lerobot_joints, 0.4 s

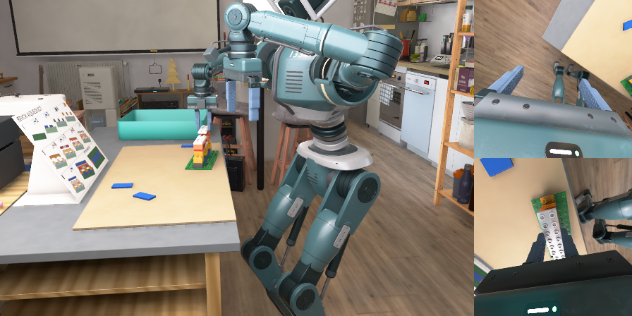R joints 69 95 -76 139 -94 84 -17, 272 -347 127, 0 0 -100, -87 49 0, 31. L joints 113 61 -91 110 -72 104 -128, 402 273 302, 1 -1 -100, 0 -100 1, 110. Torso joints 388. Base. Camera 826 1175 487, -40 -87 -29, -91 42 -2
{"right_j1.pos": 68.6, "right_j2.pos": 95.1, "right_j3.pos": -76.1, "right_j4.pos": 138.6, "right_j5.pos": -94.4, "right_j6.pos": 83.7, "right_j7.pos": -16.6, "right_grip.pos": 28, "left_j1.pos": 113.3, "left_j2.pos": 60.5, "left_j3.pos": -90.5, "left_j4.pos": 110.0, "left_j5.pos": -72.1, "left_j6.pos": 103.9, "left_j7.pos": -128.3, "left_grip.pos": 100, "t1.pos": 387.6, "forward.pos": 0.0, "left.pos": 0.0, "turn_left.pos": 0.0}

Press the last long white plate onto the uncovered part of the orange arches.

{"right_j1.pos": 67.0, "right_j2.pos": 95.0, "right_j3.pos": -77.5, "right_j4.pos": 138.4, "right_j5.pos": -96.6, "right_j6.pos": 81.7, "right_j7.pos": -16.5, "right_grip.pos": 1, "left_j1.pos": 113.3, "left_j2.pos": 60.5, "left_j3.pos": -90.5, "left_j4.pos": 110.0, "left_j5.pos": -72.1, "left_j6.pos": 103.9, "left_j7.pos": -128.3, "left_grip.pos": 100, "t1.pos": 387.6, "forward.pos": 0.0, "left.pos": 0.0, "turn_left.pos": 0.0}
